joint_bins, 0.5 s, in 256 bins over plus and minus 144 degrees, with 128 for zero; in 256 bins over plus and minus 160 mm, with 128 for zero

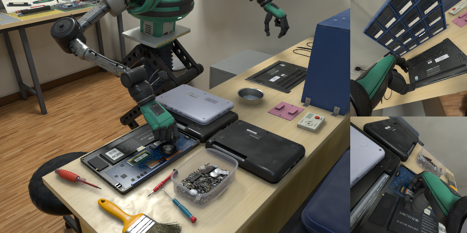R joints -37 53 31 108 57 -45 10, 374 -492 10, -2 5 -100, 99 -16 -3, 9, tips 18 30 107, 18 62 108, 7 45 62, -10 42 56, -22 41 51. L joints 34 92 -38 137 50 -56 58, 425 287 161, 3 1 -100, -100 1 -3, 40, tips 15 -20 124, 23 -74 125, 6 -74 125, -10 -40 66, -21 -39 60. Torso joints 240. Base. Camera 871 -1137 584, -50 70 -51, 82 57 -2

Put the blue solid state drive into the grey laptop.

128 128 128 128 128 128 128 0 128 128 128 128 128 128 128 128 128 128 128 128 128 128 128 128 128 128 128 128 128 128 107 128 128 128 128 128 128 128 128 128 128 128 128 128 128 128 128 128 128 128
